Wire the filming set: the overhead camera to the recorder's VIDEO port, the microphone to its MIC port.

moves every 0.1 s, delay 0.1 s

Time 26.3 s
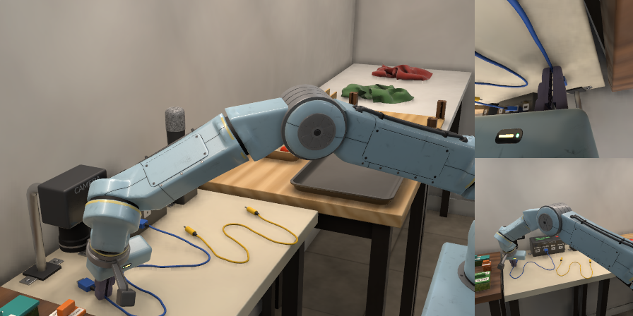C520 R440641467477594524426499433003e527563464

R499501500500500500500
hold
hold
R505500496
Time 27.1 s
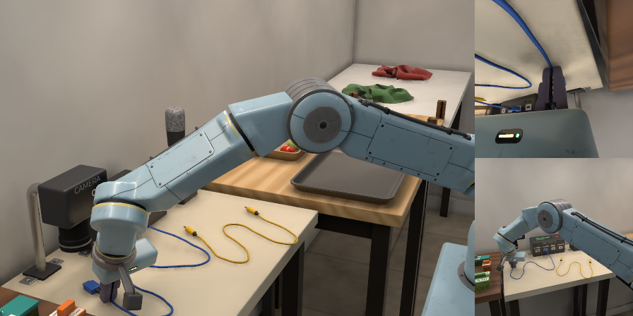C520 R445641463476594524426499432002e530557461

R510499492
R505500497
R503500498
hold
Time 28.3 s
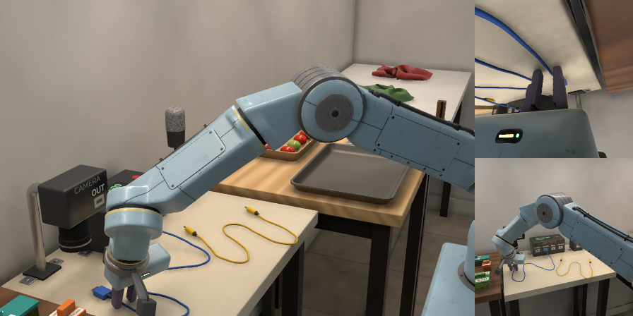C520 R448640460476594524427499432018e532554459

R487483505500493500500
R481487508500491500507
R482493508500492500500
R488497505500494500500
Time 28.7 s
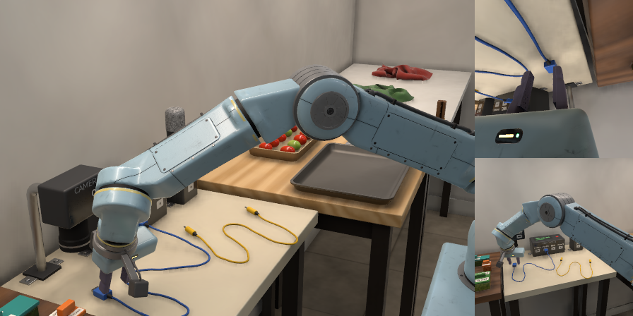C520 R443634462474594521434499425033e531555463

R493499503500496500500
R496500502
hold
hold
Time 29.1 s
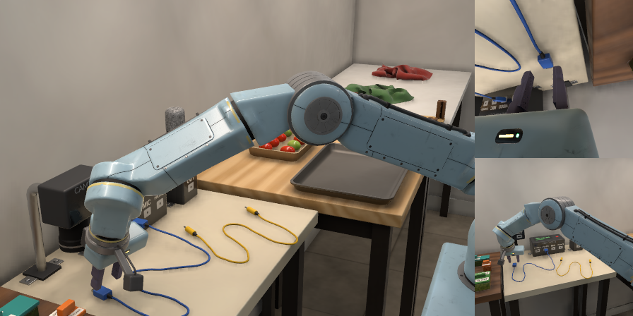C520 R440634463473594520438499422033e529557465

hold
R499505502500499500500
R498510504500498500500
R497514505500498500500
R497515504
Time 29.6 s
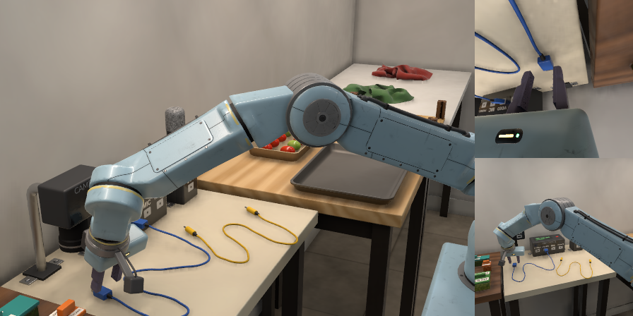C520 R439637464473594520439499421033e528559466

R497512503
R498507502
hold
hold
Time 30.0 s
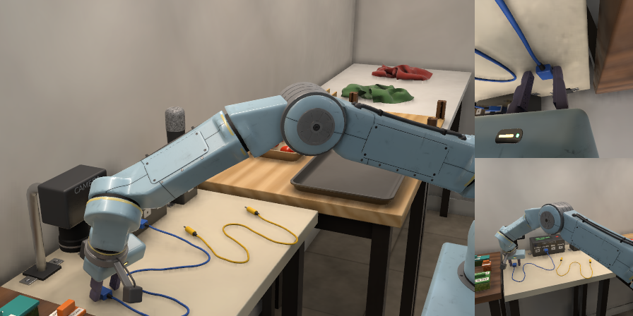C520 R438641465473594520439499420033e527562466

R500501500500500500467
hold
hold
hold
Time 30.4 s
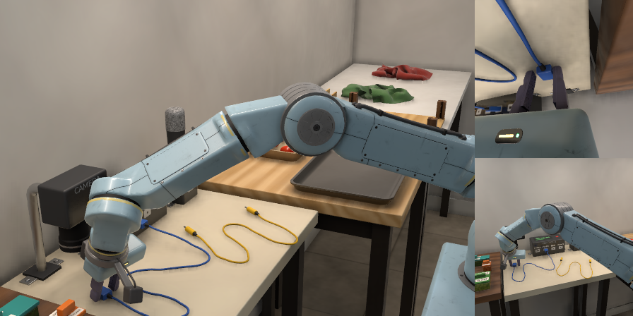C520 R438641465473594520439499420024e527562466

hold
hold
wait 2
R501494499
R504486498500499500500e505488503
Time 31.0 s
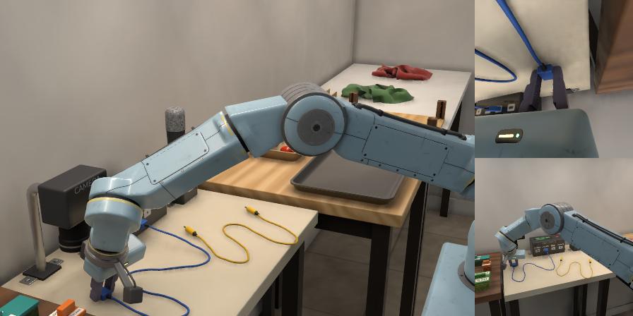C520 R438641465473594520439499420020e527562466

R508473500500498500500e509477505
R510463503500496500500e514469507
R512457506500494500500e517465510
R513456509500493500500
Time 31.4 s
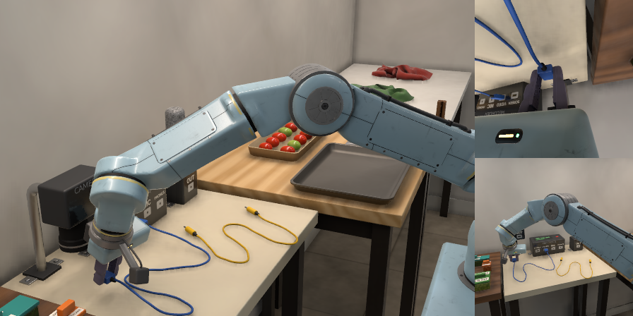C520 R442628466472594518443499418020e533549469

R514454511500492500500
R513456511500492500500
R509463511500494500500
R504472509500495499500
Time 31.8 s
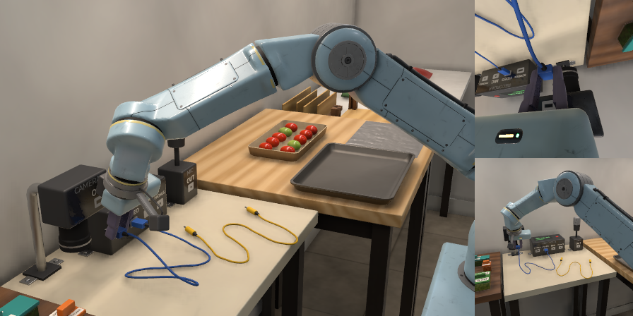C520 R448609470469594515453499412020e541536475

R498483507
R495492505500499500500
R495498503
R497500502
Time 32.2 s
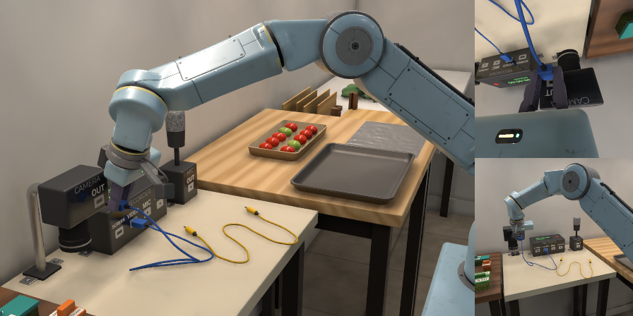C520 R447602473469594514456499410020e541536476

R498500501
R499500501
hold
hold
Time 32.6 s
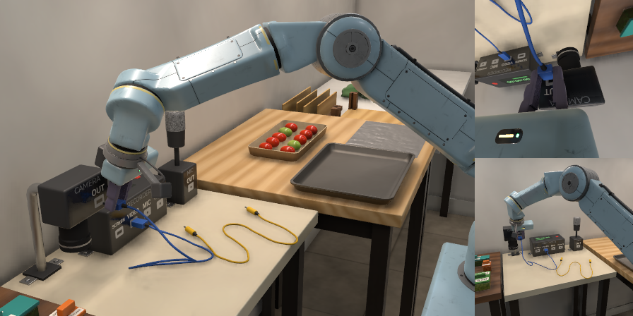C520 R446602474469594514456499410020e541536476

R499500500
hold
R500500500
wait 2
R498500501500499500500
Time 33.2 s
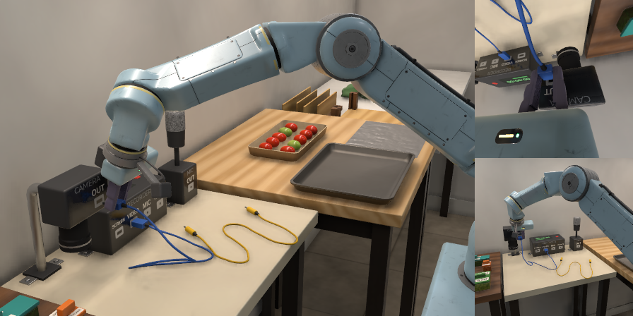C520 R446602474469594514456499410020e541536476

R496500502
R495501502
R494501502
R494500502
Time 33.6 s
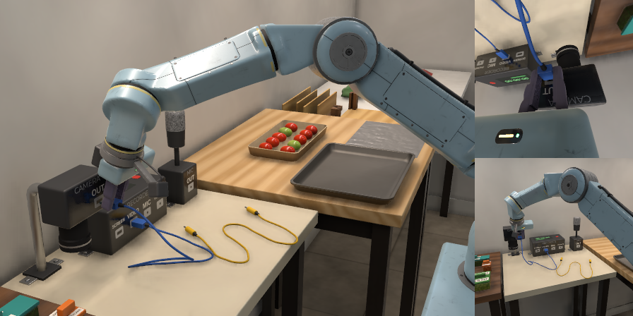C520 R444603474469594514457499410020e539538477

R495500503
R495500503
R493500504
R491500504
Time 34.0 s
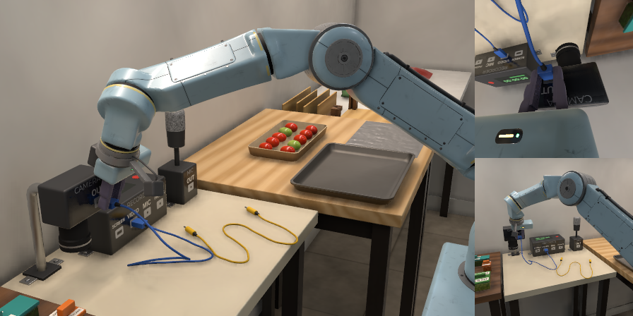C520 R443603475470594514456499410020e537541477

R490500504
R489500504
R490500504
hold
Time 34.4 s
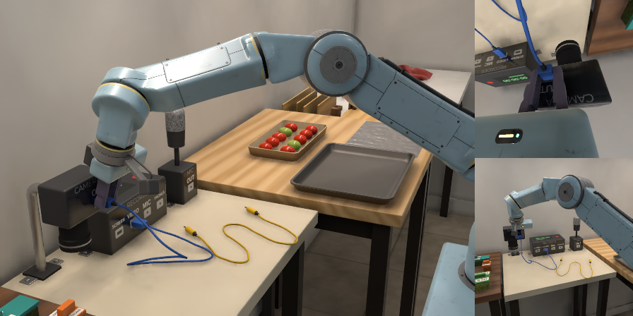C520 R441603476471595513456499410020e536543477

R492500503
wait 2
R496500501
R499500500
R501500499
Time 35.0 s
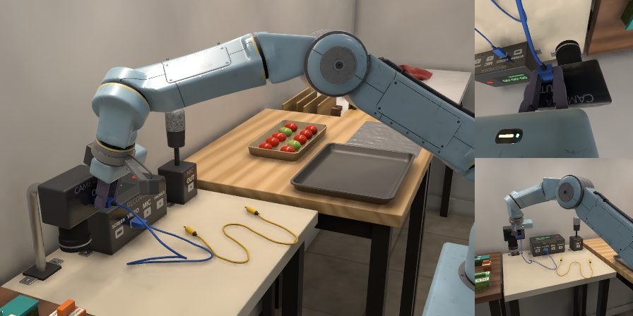C520 R441603476470594514456499410020e537541477

R502500498
hold
hold
R501500498499500499514
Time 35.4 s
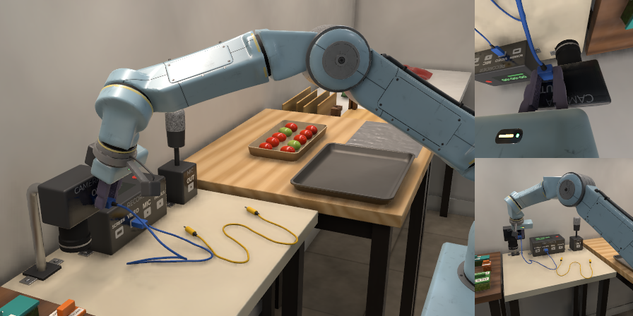C520 R441603476469594514457499410020e537541477

R500500498
R499499499
hold
R500500500
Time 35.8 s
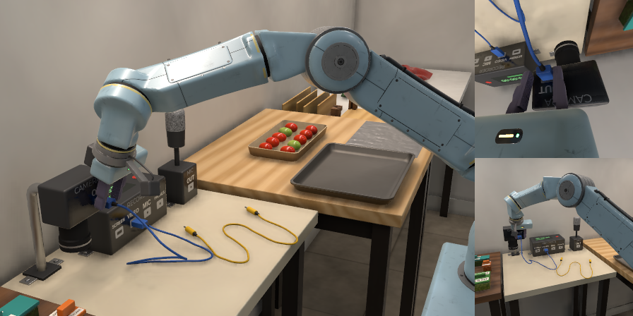C520 R441602475469594513457499410034e537541477

hold
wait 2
R500493500
R502487502500501500500
R509484511500504500500
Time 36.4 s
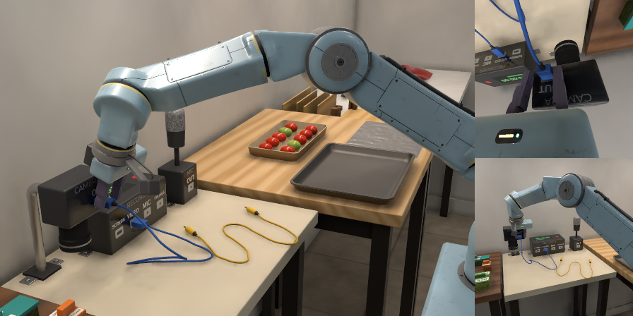C520 R441601475469594513457499410034e538540477

R515487521500507500497
R520499531500509500500
R524514536500511500496
R524523538500512500500
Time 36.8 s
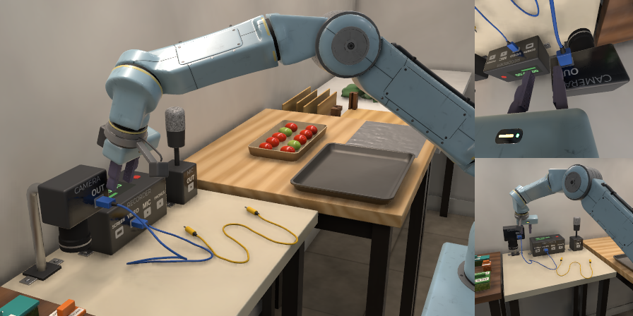C520 R447597484471594516449499414031e542534480

R524525536500512500500
R523526535500511500500
R523528535500511500497
R522529534501511499500e502500513
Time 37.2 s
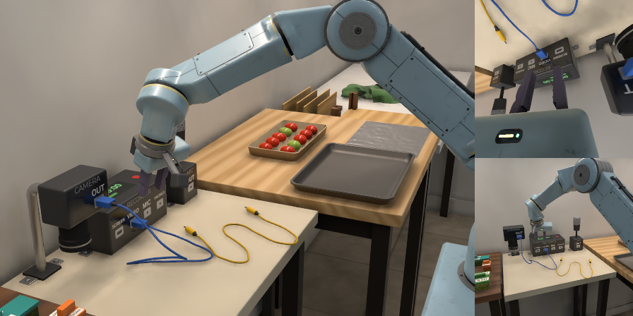C520 R458610502474594521433498426028e547530487

R522530532500510499500
R521532530500509500500
R519533529500509500500
R515529523500507500500
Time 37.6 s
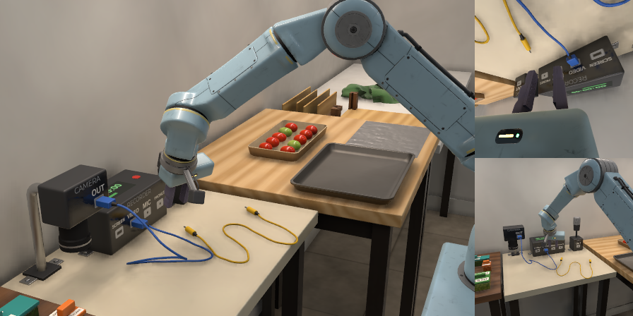C520 R467621515478594525424499436027e546531491

R512523518500505500497
R508516511
R504511506
R502506503
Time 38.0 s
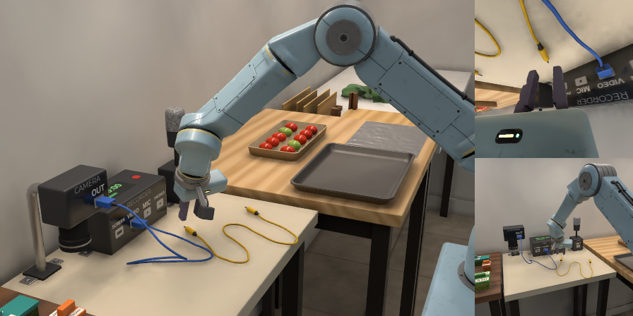C520 R472632523480594527419499442024e544534494

R501503502
hold
hold
hold
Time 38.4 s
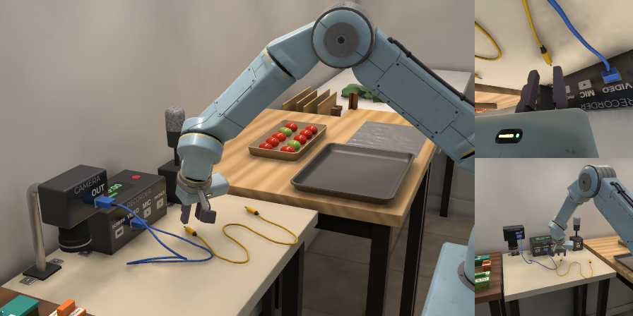C520 R472634524480594527419499442024e544534495

R501505500
R501510501
R501515501501500500500
R501516501
R500512500
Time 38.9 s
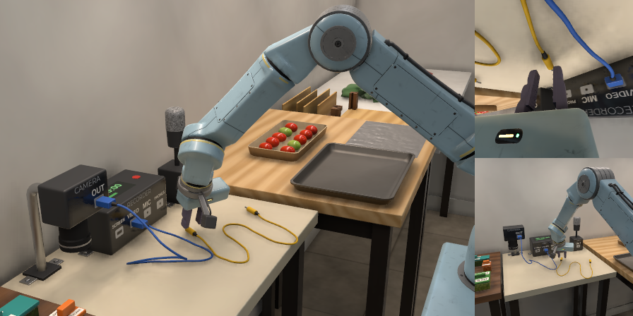C520 R473639524480594527419499442024e542537494

R500507500
hold
hold
R500500500500500500490
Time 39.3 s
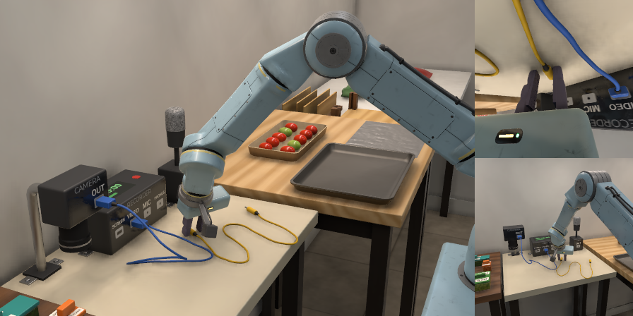C520 R473641524480594528419499442024e541538494

R500500500500500500476
hold
hold
hold
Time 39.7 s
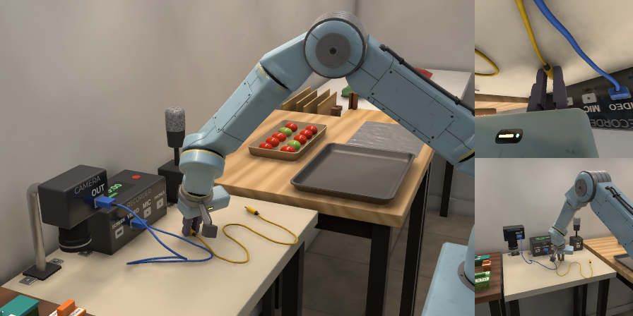C520 R473641524480594528419499442011e541538494

hold
hold
hold
R500493500
R499486500500498500500
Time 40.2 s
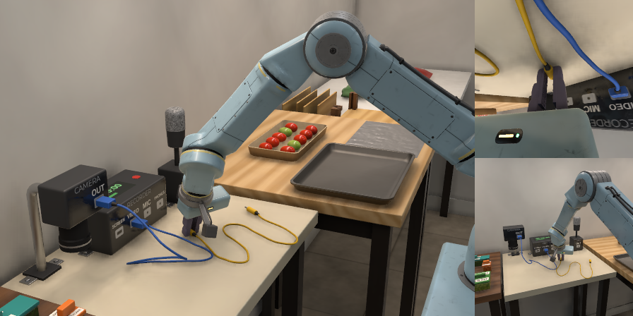C520 R473641524480594527419500442010e541538494

R495483500500493500500
R491485500500487500500
R488490500500484500500
R488495500499483500500
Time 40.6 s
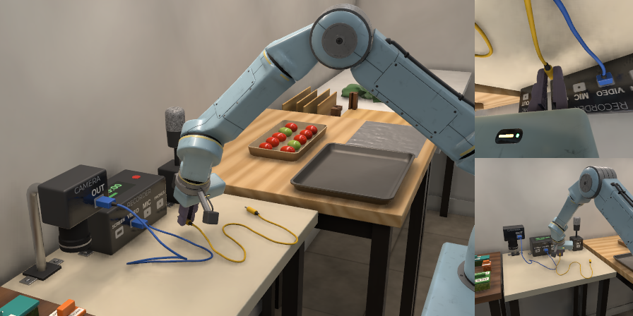C520 R469634524475594524430500429010e544535498

R488499500499483500500
R488498500500483501500
R488498501500485501500
R488498502500488500500
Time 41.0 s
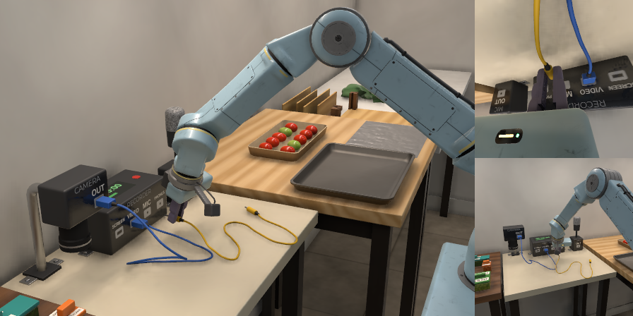C520 R465633524470594517448499415010e545537504

R489499503500492500500
R490500503500496500500
R493500502
R496500502
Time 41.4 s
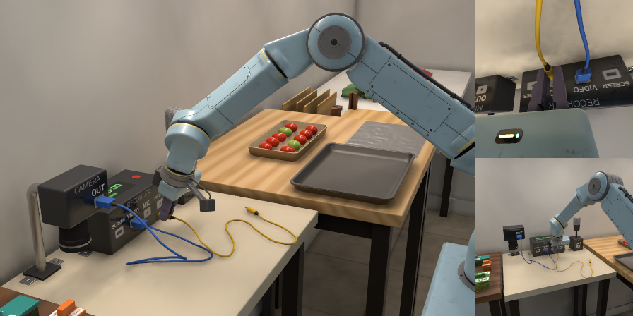C520 R460633525469594514457499410010e543540509

R498500501
R499500500
R499500500
hold
hold
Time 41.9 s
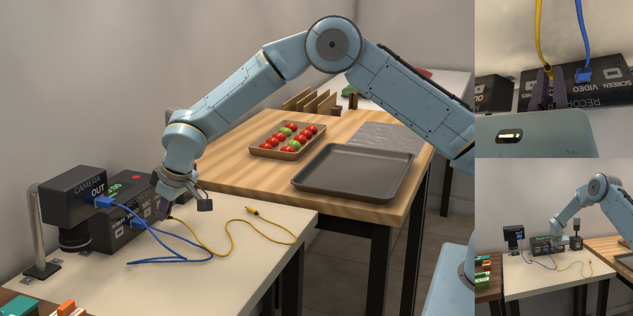C520 R459633526469594514456499410010e543541509

R498500501500499500500
R496499501
R495500502
R495500502
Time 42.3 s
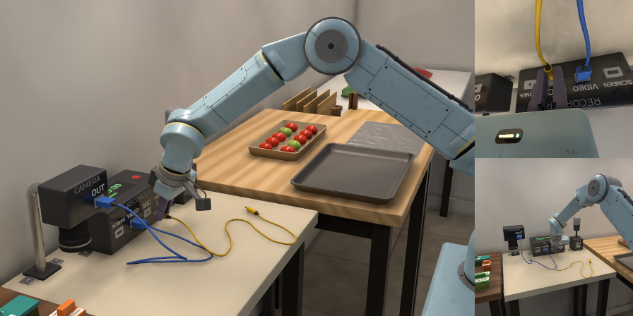C520 R458632526469594514457499410010e543542509

R495500503
R495500503
R495500503
R494500503
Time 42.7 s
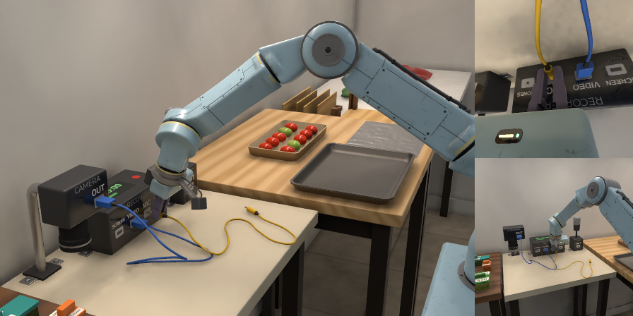C520 R456633527469594514457499410010e541544510

R492500503500499500500
R492500504
R491500504
R490500505
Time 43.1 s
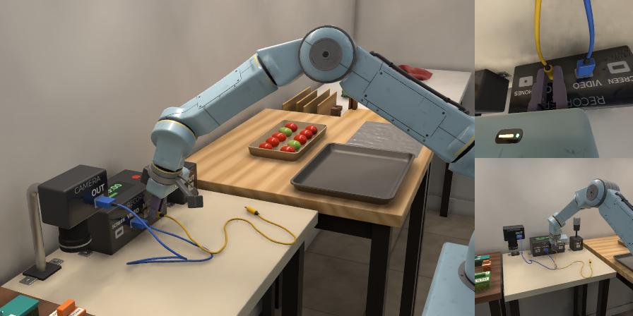C520 R454632528470595513457499410010e540546511

R490500504
R491500504
hold
hold
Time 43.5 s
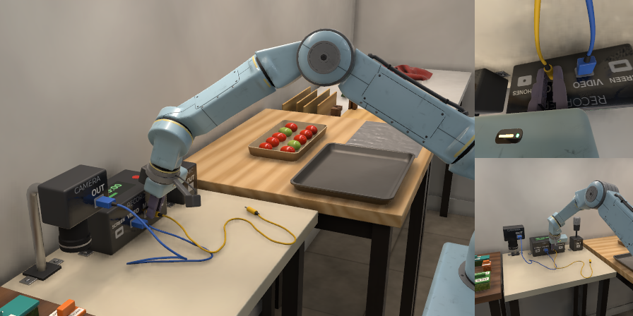C520 R454632528471595513457499410010e540547511

R495500502
R499500500
R501500499
R502500499
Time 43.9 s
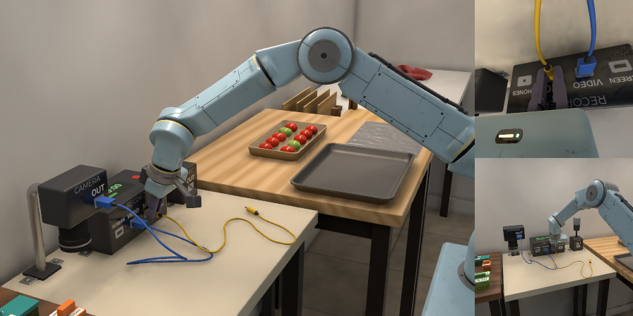C520 R454633528469594514458499409010e540546511

hold
hold
R501500498500500500514
R499500498
hold
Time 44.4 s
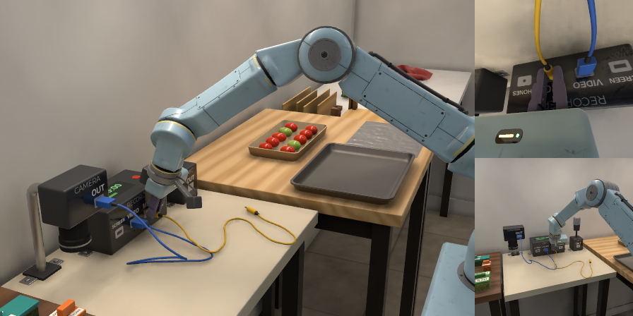C520 R454633528469594514458499409010e540546510

hold
hold
hold
hold
R501492500
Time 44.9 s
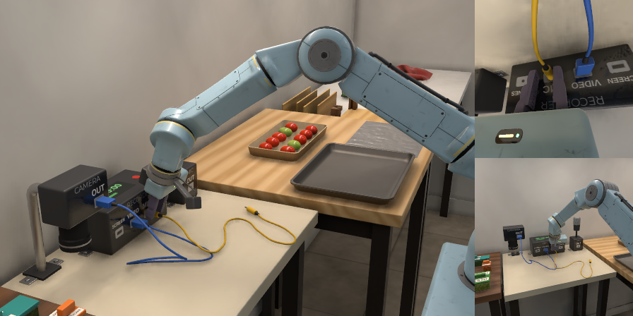C520 R453633528469594514458499409024e540546510

R504484501500501500500
R518481506500505500500
R532484512500509499500
R543492516500512500500
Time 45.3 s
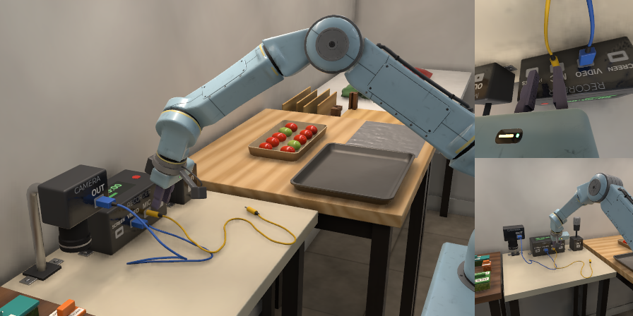C520 R459626530470594515453499412024e543541510

R548501518500514500500
R551506519500515500500e522478501
R551506520500515500500e521480501
R551506520500515499500e518483498
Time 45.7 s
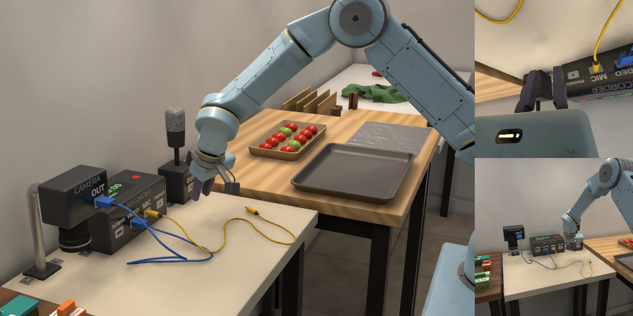C520 R480627538473594522436499424024e554529509

R549506518499514499500e516485497
R544508517500512500500e512489498
R536509514500510500500e508493499
R524510508500506499500
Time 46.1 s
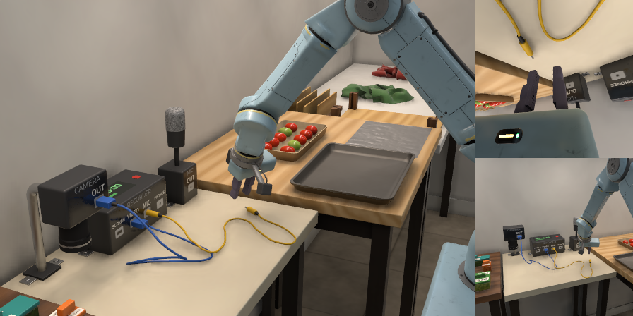C520 R501631547478594526421499439024e561522509

R514509505
R507507503500501500500
R503504502
hold
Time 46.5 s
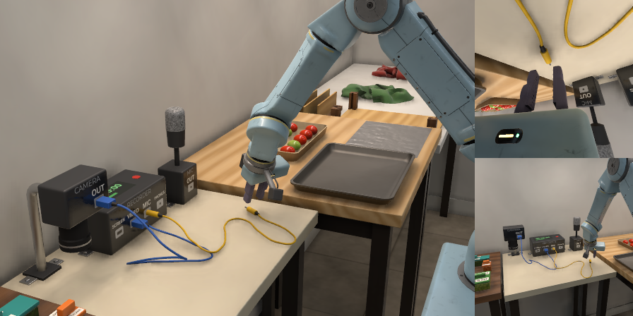C520 R505633548479594527419499441024e561522509

hold
hold
R500505500
R501511501
R501516501
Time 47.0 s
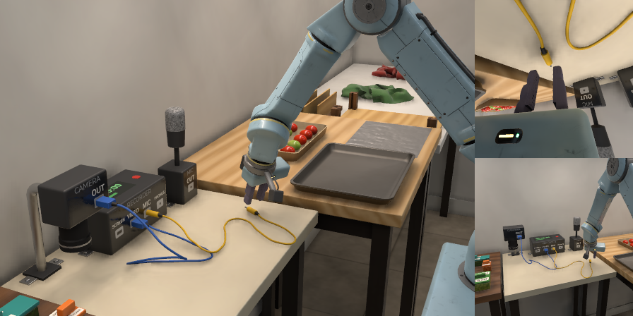C520 R505635548479594527419499441024e560523509

R501517501
R500512500
R500507500
hold
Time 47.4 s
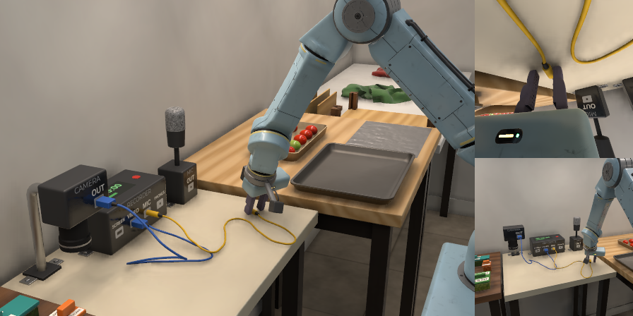C520 R506641549479594527419499441024e556527510

hold
hold
R500500500500501500475
hold
hold
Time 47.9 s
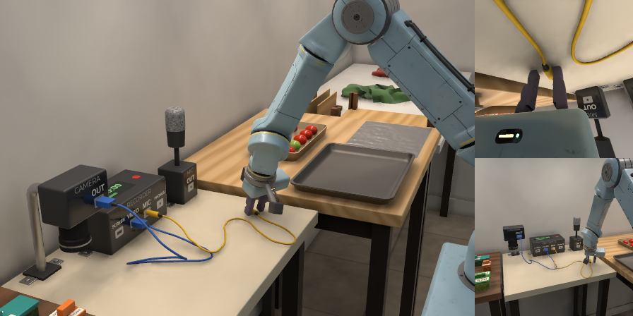C520 R506641549480594527419499442015e556527509

hold
hold
hold
hold
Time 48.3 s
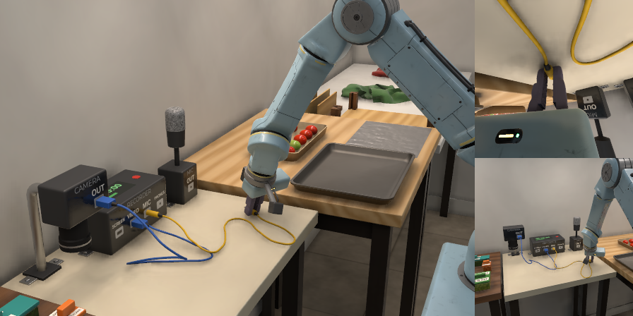C520 R506641549480594527419499442010e556527509

hold
R500493500500499500500
R498486501500498500500
R490484507500493500500
R480487512500488500500
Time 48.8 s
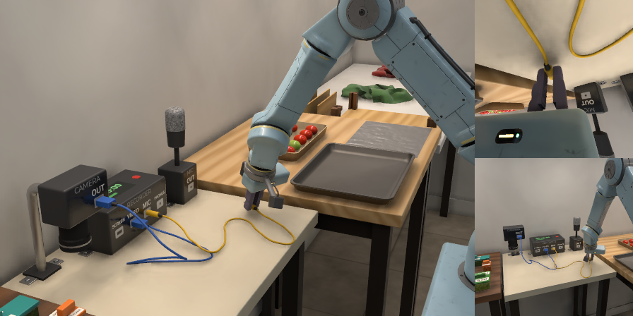C520 R505637549479594527420499440010e558525510

R474492516500484500500
R471497516500483500500
R470499517500482501500
R472499516500483501500
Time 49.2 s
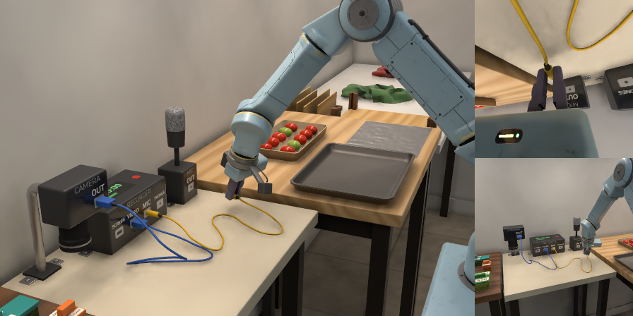C520 R492634557473594520440499420010e561531524

R475499515500485501500
R477500513500488500500
R482500510500493500500
R487500506500497500500
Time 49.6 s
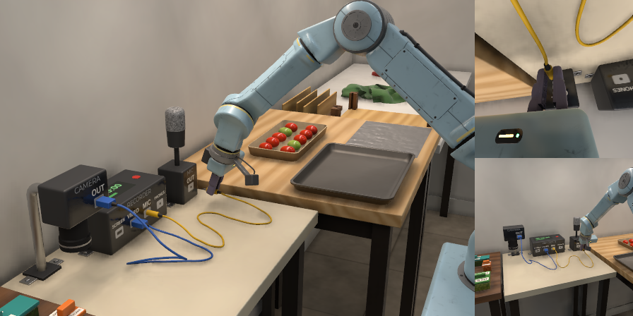C520 R482634562469594515455499411010e560538533

R492500503
R496500501
R498500501
hold
